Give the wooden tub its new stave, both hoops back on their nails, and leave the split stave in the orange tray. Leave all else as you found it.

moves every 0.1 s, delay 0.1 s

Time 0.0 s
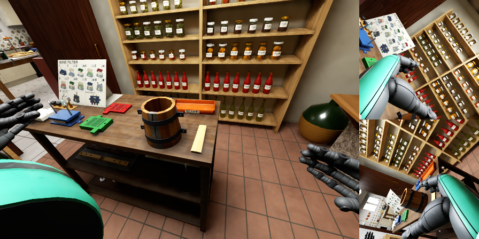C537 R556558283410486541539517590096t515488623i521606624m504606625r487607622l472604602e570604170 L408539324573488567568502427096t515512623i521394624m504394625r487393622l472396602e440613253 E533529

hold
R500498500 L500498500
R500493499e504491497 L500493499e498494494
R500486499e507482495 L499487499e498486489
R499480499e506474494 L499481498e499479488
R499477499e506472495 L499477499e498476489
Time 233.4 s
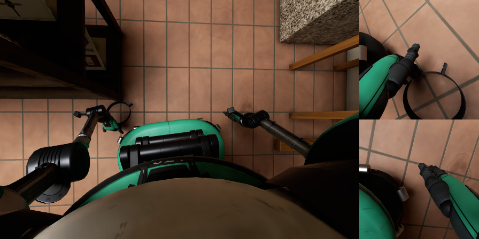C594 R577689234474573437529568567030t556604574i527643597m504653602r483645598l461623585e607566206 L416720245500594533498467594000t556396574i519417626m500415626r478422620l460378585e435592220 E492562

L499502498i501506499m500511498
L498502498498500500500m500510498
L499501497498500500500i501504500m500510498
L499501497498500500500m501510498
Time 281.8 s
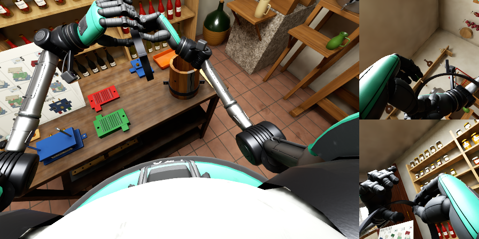C563 R467566358403500476482433572000t515540624i520552625m504552626r487547622l473549609e553594278 L471560343588534532457587524046t515487624i521426625m504426625r488426622l470407606e405584258 E492562

Ll502507502
Ll502507502
hold
hold
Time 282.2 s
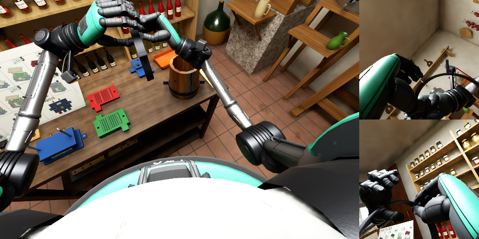C563 R467566358403500476482433572000t515540624i520552625m504552626r487547622l473549609e553594278 L471560343588534532457587524046t515487624i521426625m504426625r488426622l472416609e405584258 E492562

L495500498
L488500496
L477500492
L469500490
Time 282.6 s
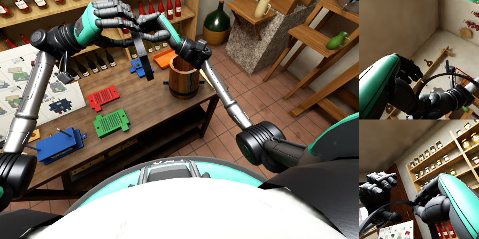C563 R467566358403500476482433572000t515540624i520552625m504552626r487547622l473549609e553594278 L468560342588535532457587524046t515487624i521426625m504426625r488426622l473418610e404584257 E492562

L464502488
L463503488499499500500e485495485
R500501499499501498500 L468504489496497501500e484494481
R499502499499503496500e512500499 L475505490493495501500e484495479
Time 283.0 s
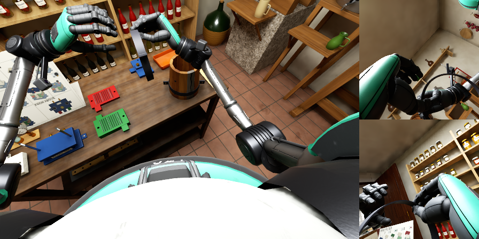C563 R467566358403500476482433572000t515540624i520552625m504552626r487547622l473549609e553594278 L453561338588535533457587523046t515487624i521426625m504426625r488426622l473418610e399583251 E492562

R499505498498505492500 L484508491490492502500
R499508497497507489500 L489510492487490502500
R498509497496509487500 L492510492486489503500
R497510497495510486500 L493510493485488503500
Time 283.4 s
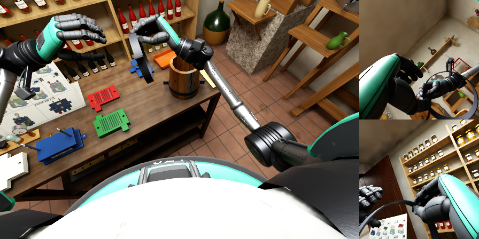C563 R466569357402512484480437575000t515540624i520552625m504552626r487547622l473549609e560594278 L447564334583543537453588504046t515487624i521426625m504426625r488426622l473418610e393581242 E492562

R497510497495510485500 L493511493485488503500
R497510497496509486500 L492511494486488503500
R499509499497508488500 L493508495489491502500
R500508499497506491500e531469522 L495506496491493502500
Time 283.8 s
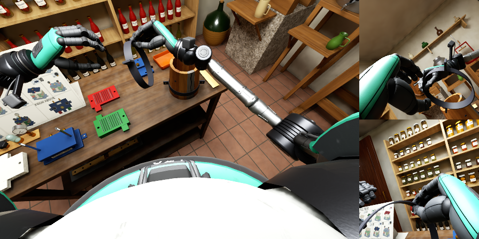C563 R465574357405530495479446581000t515540624i520552625m504552626r487547622l473549609e574589281 L443569332574554540451584478046t515487624i521426625m504426625r488426622l473418610e388577230 E492562

R501506498497504493500e517482512 L497506497492494501500
R499506498497504493500e503498500 L497506496492493502500
R498509498497506490500t502526488i500489495e487518487 L495507495490491502500
R498511499497509488500e476528478 L493508494488490503500
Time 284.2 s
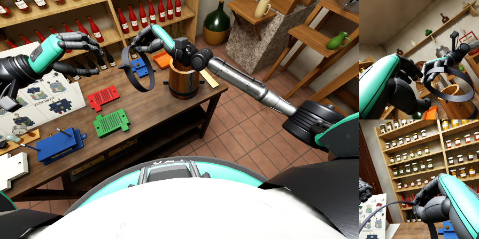C563 R464577356408540501479451584000t515540624i520552625m504552626r487547622l473549609e582582286 L442572331569560540451579464046t515487624i521426625m504426625r488426622l473418610e384573224 E492562

R499516500496510486500e472528476 L492510493486489503500
R500517501496510486500e474520482 L492510493485488503500
R500519501496510485500e477515486 L493511494485488503500
R501519500496510485500 L493511495486488503500
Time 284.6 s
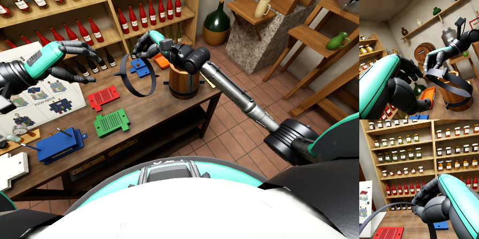C563 R465584357418557510482459589000t515540624i522551625m504552626r487547622l473549609e572591278 L438577328560571537456568441046t515487624i521426625m504426625r488426622l473418610e379562218 E492562

R501520501496510486500 L493510495486488503500
R501520501496510486500 L493510494485488503500
R500521500495510485500 L494511494485488503500
R500521500495509485500e487499504 L495511494486489503500
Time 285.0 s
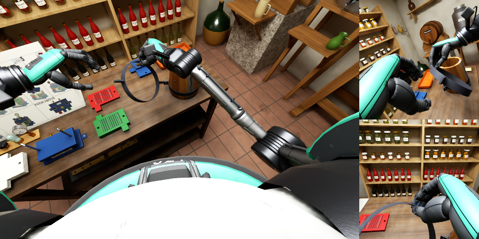C563 R466593357433572517488467594000t515539624i522551625m504552626r487547622l473549609e564595275 L435582326551580531465552422046t515487624i521426625m504426625r488426622l473418610e374546215 E492562

R500521501496509485500e492495511 L495511495486489502500
R501522502496510485500e494492515 L494510495485488502500e499494499
R500521501496510486500e493492516 L492511495484488503500
R501521501496509486500e491491517 L491510496485488503500e500502501
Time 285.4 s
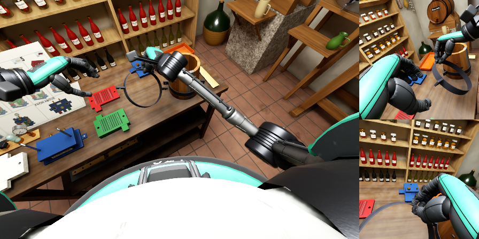C563 R466603358451585520495475597000t515539624i522551625m504551625r487546621l473549609e560594277 L432587323544587521477534409046t515487624i521426625m504426625r488426622l473418610e372539215 E492562

R500521501496509486500e486493513 L492512495485488503500e500501504
R500522502495509485500 L492511495485487503500e499498506
R500522502495510486500 L493511495485488503500
R501522502496510486500 L493510496487489503500
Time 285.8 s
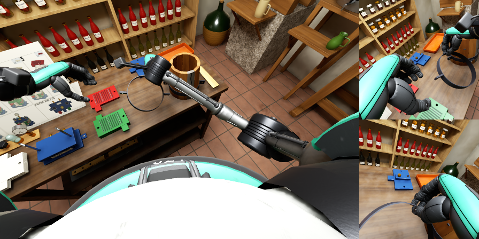C563 R467612359472594519503481598000t515539624i522552625m504551625r487546621l473549609e555591283 L429591321538592509493513401046t515487624i521426625m504426625r488426622l473418610e372539216 E492562

R500522501496509486500 L495508497490492502500
R500521502496509486500t502528487i498490496 L497504498494495502500
R501521502496508488500 L499502499497498501500
R501521502497506490500 L500500499
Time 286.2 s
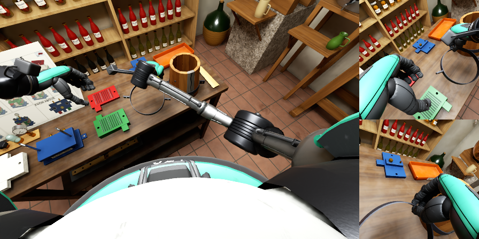C563 R468622359492598516513485598000t515540624i522552625m504551625r487545621l473549609e544590284 L427594320534594502503501400046t515487624i521426625m504426625r488426622l473418610e372536220 E492562

R501521502498504493500i498488495r501499499e489493506
R501521502499503496500e495492509
R503520503499502498500e499494507
R503521503e500496505
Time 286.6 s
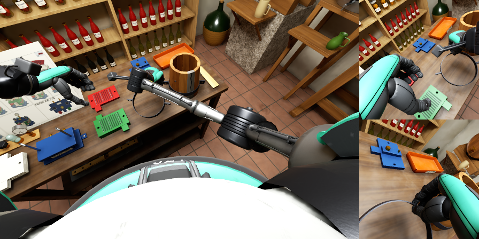C563 R469631360502599514517485597000t516540624i521553625m504551625r488545620l473549609e539587287 L427594319534594501503500400046t515487624i521426625m504426625r488426622l473418610e372536220 E492562

R502520503r500501500e501496505
R502520503e501497504
R502517502e500498503
R501515501e499498502
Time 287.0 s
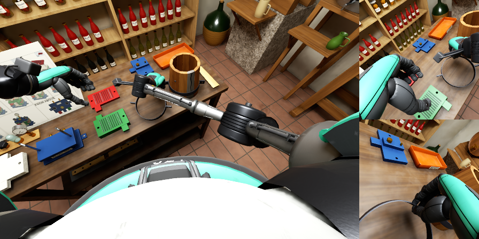C563 R469639361503599514517486597000t516540624i521553625m504551625r488546620l473549609e539585288 L427594319534594501503500400046t515487624i521426625m504426625r488426622l473418610e372536220 E492562

R501513501e499497503
R501512501e498496503
R501511501e498497503 L500500500
R500510501e497497503
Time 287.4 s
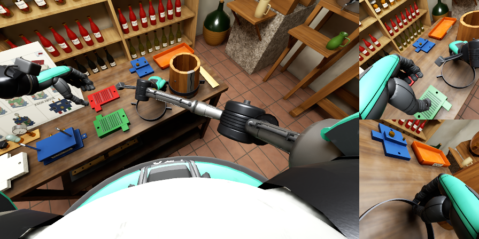C563 R470645362503599514517486597000t516541624i521553625m504551625r488546620l473549609e539584289 L427594319534594501503500400046t515487624i521426625m504426625r488426622l473418610e372536220 E492562

R501511501e497497503
R500510501t501525487i499486494r500499499e497497502
R500507501e498497503
R500504501e499497503
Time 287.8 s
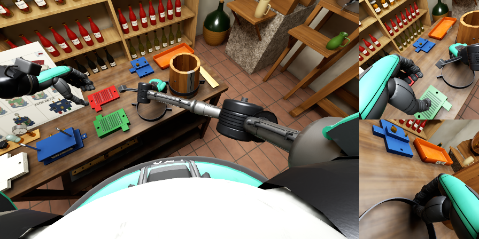C563 R470650362502599514517486598000t516541624i521553626m504551625r488546620l473549609e537583290 L427594320534594501503500400046t515487624i521426625m504426625r488426622l473418610e372536220 E492562

Re500498502
R501500500
hold
hold
Rt500513495i499493497m500495498
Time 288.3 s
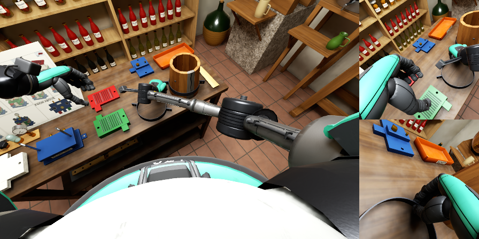C563 R470650363502599514517486598000t516541623i521553626m504551625r488546620l473549609e537582291 L427594320534594501503500400046t515487624i521426625m504426625r488426622l473418610e372536220 E492562

Rt500499500i500499500m500499500r500500501
Ri500501500m500501500r500501500l500501500
Rt500499500i500502500m500502500r500502500l500502500
Rt500499500i500502500m500503500r500503500l500503500
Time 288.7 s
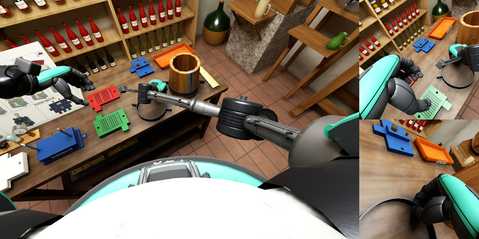C563 R470650363502599514517486598000t516538624i521554626m504552626r488546620l473549609e537582291 L427594320534594501503500400046t515487624i521426625m504426625r488426622l473418610e372536220 E492562

Rt500498500i500503500m500503500r500504500l500504500
Rt500491500i500508500m500510500r500511500l499511500
Rt500486500i500513499m500513499r500516501l499515500
Rt500489501i500511500m500513500r500513501l500513500
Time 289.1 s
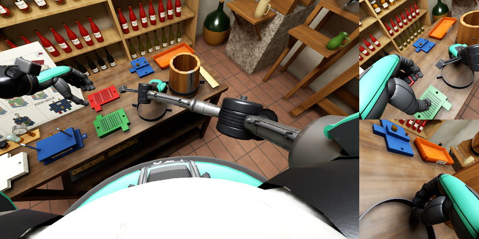C563 R470650363502599514517486598011t516534624i521560626m504559626r488554620l472557609e537582291 L427594320534594501503500400046t515487624i521426625m504426625r488426622l473418610e372536220 E492562

Ri500507500r500512501l500509500
R500500500l500507500
Rl500505500
hold
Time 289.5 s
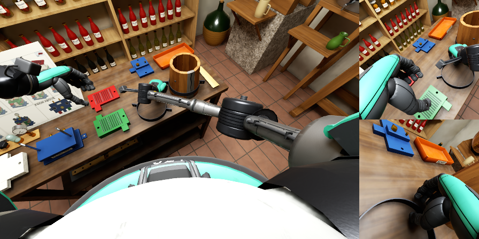C563 R470650363502599514517486598029t516525625i521569625m504569626r488569621l472570609e537582291 L427594320534594501503500400046t515487624i521426625m504426625r488426622l473418610e372536220 E492562

Rr500501500
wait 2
R500498500
R500494499
R500487498
R499479497
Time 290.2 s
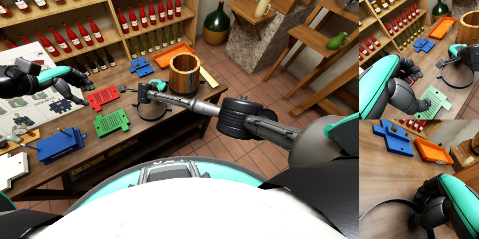C563 R470649363502599514517486597029t516525625i521569625m504569626r488570621l472572609e537582291 L427594320534594501503500400046t515487624i521426625m504426625r488426622l473418610e372536220 E492562

R499473497
R500469497
R500465495e511495508
R502460493e512493509
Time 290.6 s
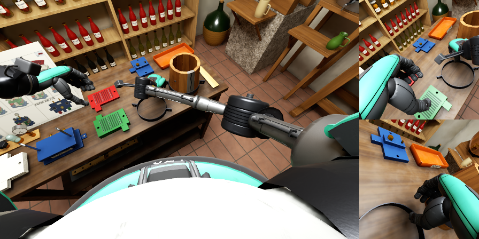C563 R470639361502599514517486597029t516525625i521569625m504569626r488570621l472572609e541582293 L427594320534594501503500400046t515487624i521426625m504426625r488426622l473418610e372536220 E492562

R503456492
R504453491
R504451490
R504450490
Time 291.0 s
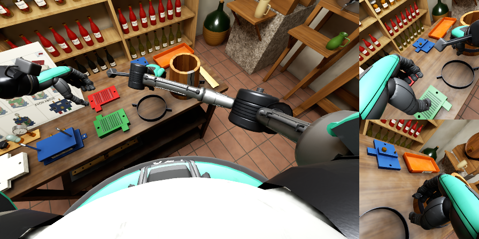C563 R471622358502599514517486597029t516525625i521569625m504569626r488570621l472572609e546579296 L427595320534594501503500400046t515487624i521426625m504426625r488426622l473418610e372536220 E492562

R504452491e504489510
R504454492e502488511
R503462492e500489509
R502473494
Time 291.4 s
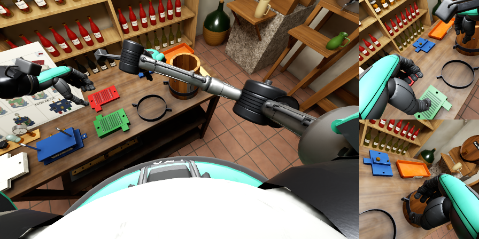C563 R472603354502599514517486597029t516525625i521569625m504569626r488570621l472572609e549576299 L427594320534594501503500400046t515487624i521426625m504426625r488426622l473418610e372536220 E492562

R501485497
R500494499
hold
hold
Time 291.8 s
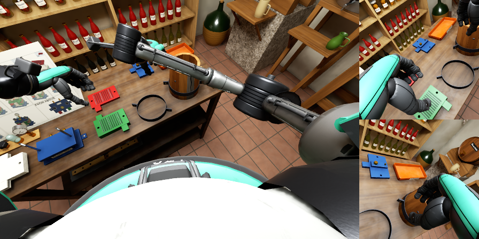C563 R473595353502599514517486597029t516525625i521569625m504569626r488570621l472572609e548574301 L427594320534594501503500400046t515487624i521426625m504426625r488426622l473418610e372536220 E492562

hold
Lt500502501i499495501m500505498r500501500
Lt500510501i498485502m500519487r500512495l501507500
Lt500518500i496475500m501527471r501530476l503526493
Lt500521498i495475497m502524456r502532457l506542473
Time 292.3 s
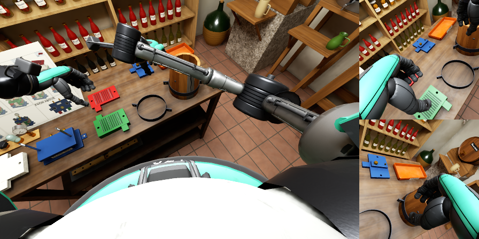C563 R473595353502599514517486597029t516525625i521569625m504569626r488570621l472572609e548573301 L427594320534594501503500400048t515490625i520420627m504433621r488429621l473419610e372536220 E492562

Li496485497m502513467r500520454l505535455
Lt500509498i498492497r500506472l503517461
Lm500501494r501500490l500501478
Lm500500495r501500498l500499492
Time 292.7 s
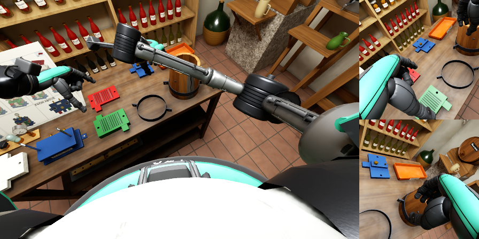C563 R473595353502599514517486597029t516525625i521569625m504569626r488570621l472572609e548573301 L427594320534594501503500400069t515510623i515396624m506457579r489460572l479462568e372536220 E492562

Li500499500m500499496r501500498l500499497
hold
Lr500500498l501500499
Lr500500497
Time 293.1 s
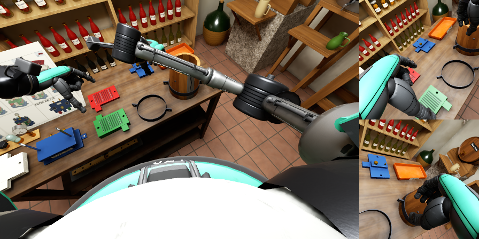C563 R473595353502599514517486597029t516525625i521569625m504569626r488570621l472572609e548573301 L427594320534594501503500400072t515512623i515394623m506456574r490460569l478461561e372536220 E492562

Lr500500498
Rt499496500i499506501m500496497r500499500
Rt499485501i498517502m501483486r500489495l501494499
Rt500472500i496528500m502474467r501472475l504480490
Rt500468498i495528497m502481461r502473458l507467469
